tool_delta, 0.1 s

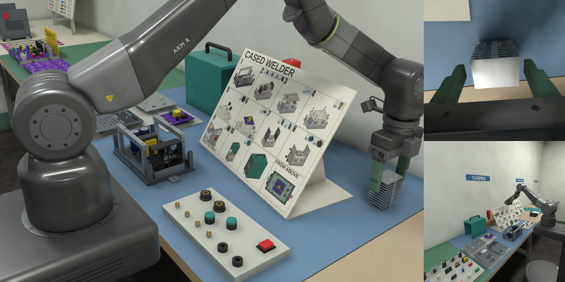R 381 473 773, 0 100 0, 85 0 53, 76. Base. Camera 1339, 0 44 90, 100 0 0

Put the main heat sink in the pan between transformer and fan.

R500500499500500501500 B500500500
